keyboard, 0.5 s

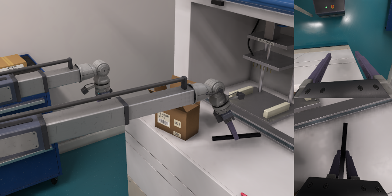R 337 749 1153, 42 90 6, 14 0 -99, 15. L -206 771 1354, 0 100 0, -53 0 85, 80. Camera 792, -1 45 89, 100 2 0

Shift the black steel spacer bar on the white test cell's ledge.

R> a3 s45 e13 x14
